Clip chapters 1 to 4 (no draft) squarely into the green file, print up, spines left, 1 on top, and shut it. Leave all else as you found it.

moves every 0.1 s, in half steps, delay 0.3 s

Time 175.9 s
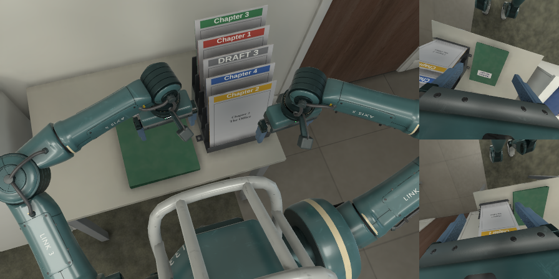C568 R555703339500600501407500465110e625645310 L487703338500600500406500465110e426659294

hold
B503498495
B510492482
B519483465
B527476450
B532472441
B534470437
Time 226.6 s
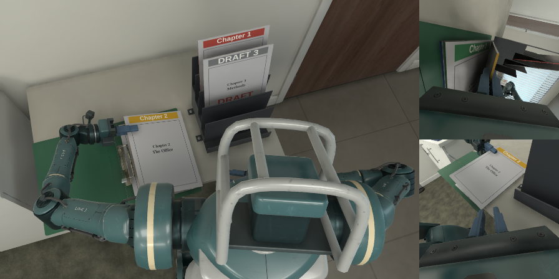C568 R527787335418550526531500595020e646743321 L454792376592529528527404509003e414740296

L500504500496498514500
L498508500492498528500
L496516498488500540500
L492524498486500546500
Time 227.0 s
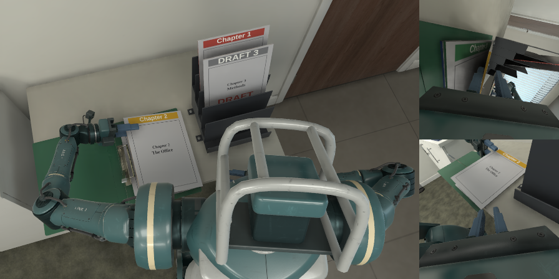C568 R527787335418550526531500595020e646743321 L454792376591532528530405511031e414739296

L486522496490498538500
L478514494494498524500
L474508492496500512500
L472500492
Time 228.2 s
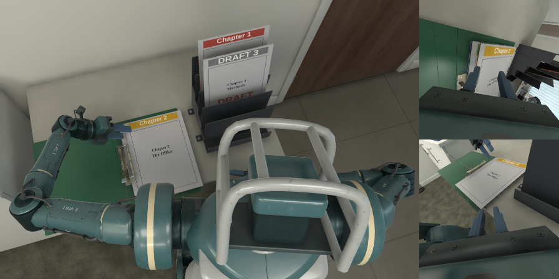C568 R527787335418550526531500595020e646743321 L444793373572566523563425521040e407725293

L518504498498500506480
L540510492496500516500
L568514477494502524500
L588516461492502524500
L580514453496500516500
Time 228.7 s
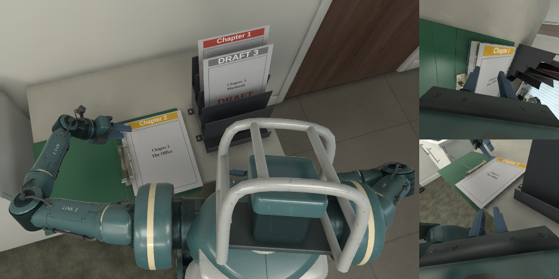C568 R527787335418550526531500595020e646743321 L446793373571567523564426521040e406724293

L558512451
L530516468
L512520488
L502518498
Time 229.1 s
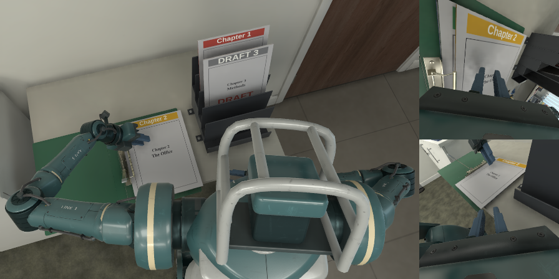C568 R527787335418550526531500595020e646743321 L463797366559578519575438523020e405721292

L496514498
L488514496
L480512494
L472512492
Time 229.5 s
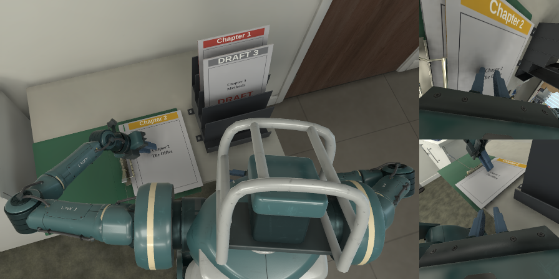C568 R527787335418550526531500595020e646743321 L467800362559578519575438524019e405722291

L472510490
L478506492
L486500494
L494494496
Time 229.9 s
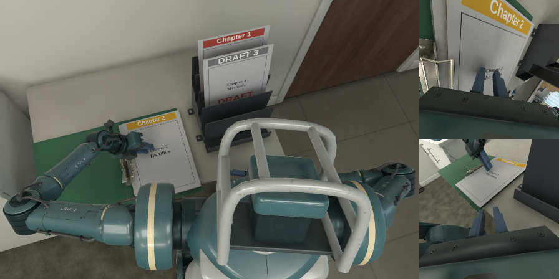C568 R527787335418550526531500595020e646743321 L464800361560578520574437523018e405721290

L496492498
hold
hold
hold
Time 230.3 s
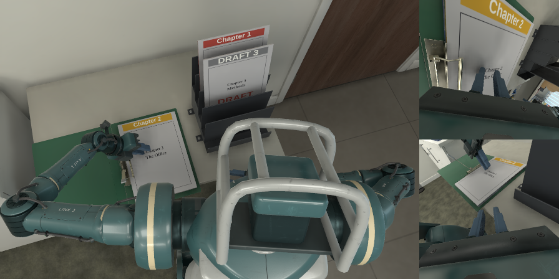C568 R527787335418550526531500595020e646743321 L461799360559578519575438524020e404719288

L506484510506504498500
L514464520518508496500
L526440534532512492500
L536418544542518490500
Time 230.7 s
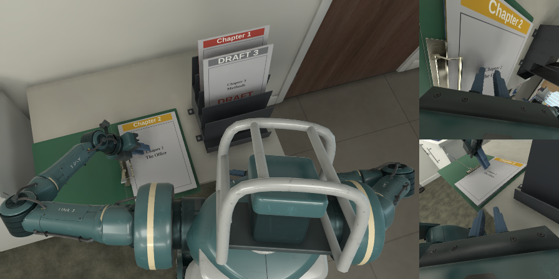C568 R527787335418550526531500595020e646743321 L461798360559578519575438524020e404718288

L538406550548520488500
L540402552550522486500
L540404550550522488500
L540404550550520488500
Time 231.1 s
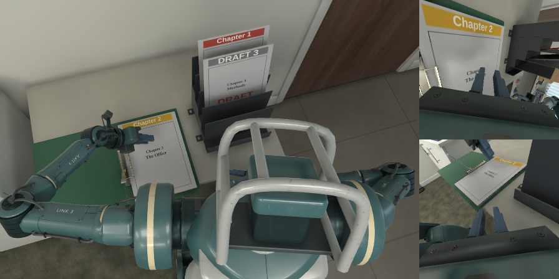C568 R527787335418550526531500595020e646743321 L467786367565570530573431502020e403716288

L542402548550522486500
L542400548552522486500
L540402548552520488500
L540402546550520488500
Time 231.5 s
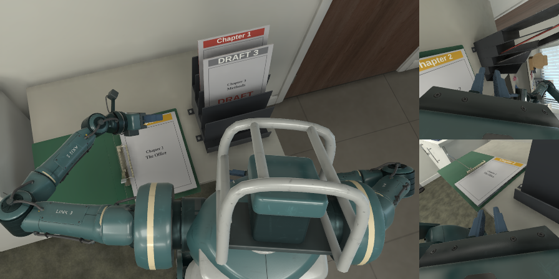C568 R527787335418550526531500595020e646743321 L475764378576550541564432464020e404717289

L540402544550522486500
L540402544550522486500
L540410542546520488500e541538568
L542420538542516490500
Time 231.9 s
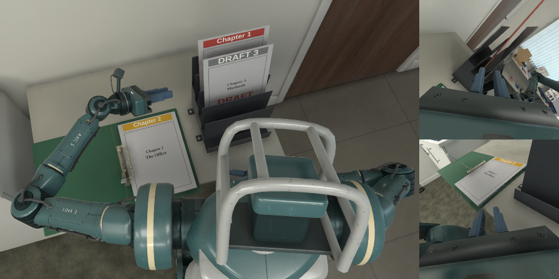C568 R527787335418550526531500595020e646743321 L484742388587525543549448430020e408727295

L546446530528510494500
L552472524514506496500
L556490522
L554498518
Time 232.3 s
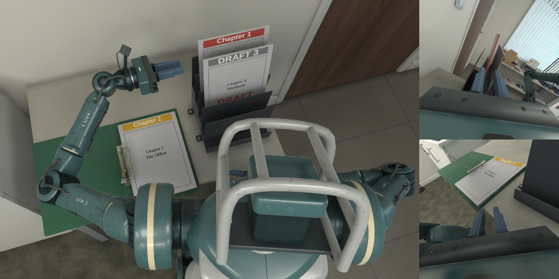C568 R527787335418550526531500595020e646743321 L493721398594503533533474409020e417736310

L542500514
L526500508
L514500504
L504500502
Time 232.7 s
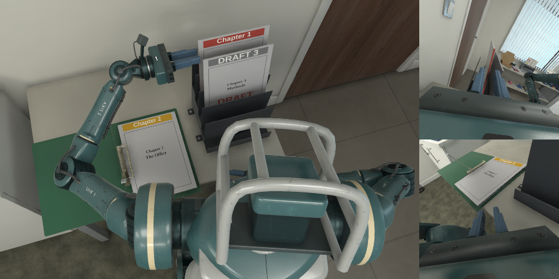C568 R527787335418550526531500595020e646743321 L505717403595499531530479407020e424739319

hold
hold
L500500500500500500480
hold
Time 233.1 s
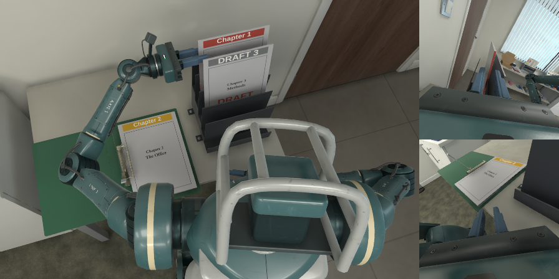C568 R527787335418550526531500595020e646743321 L509717404595499531530479407020e426739321

hold
hold
hold
hold
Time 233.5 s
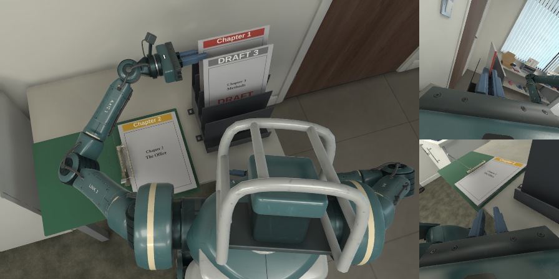C568 R527787335418550526531500595020e646743321 L509717404595499531530479407003e426739321

L490496494502500500500
L478490488504500502500
L450484480506500502500
L422482471508500500500
L396486465
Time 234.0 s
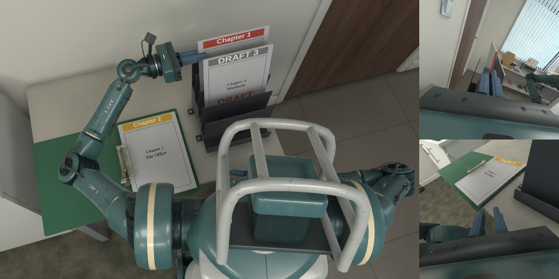C568 R527787335418550526531500595020e646743321 L508717403595499531530480407003e425739321

L382490461
L372492461
L372492461
L374494461
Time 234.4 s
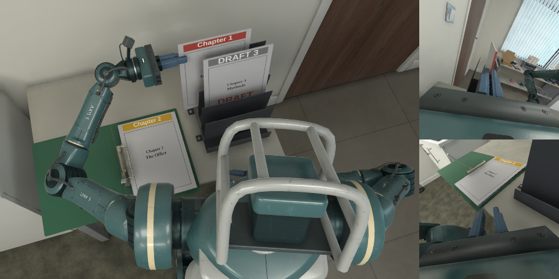C568 R527787335418550526531500595020e646743321 L492714397595500531530484406003e418736312

L380498463498500498500
L406512465486500496500
L438530469474500492500
L472552476460500488500
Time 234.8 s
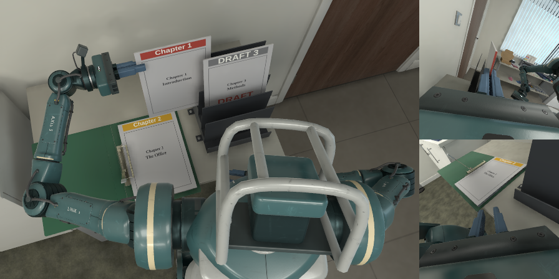C568 R527787335418550526531500595020e646743321 L464713389595500531530484406003e410730298

L496568480450498486500
L506580484448498488500
L510588484446498490500
L510592488446496492500
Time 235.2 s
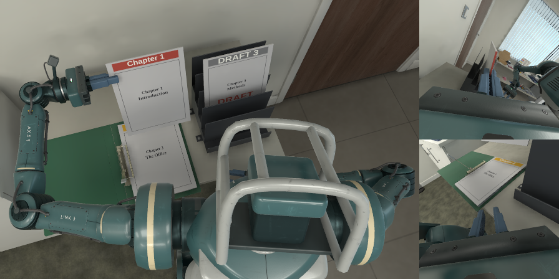C568 R527787335418550526531500595020e646743321 L449720382595501531529465411003e406725291

L508596488446496494500
L508600490446496494500
L506606492444494496500
L500604492446492498500
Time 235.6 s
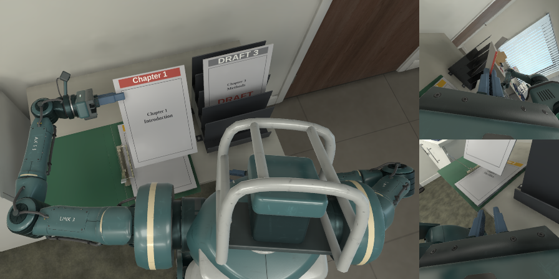C568 R527787335418550526531500595020e646743321 L451739379595506531527430434003e406726287

L496606492446490500500
L492604492448490500500
L490600492452490502500
L492582494464492502500
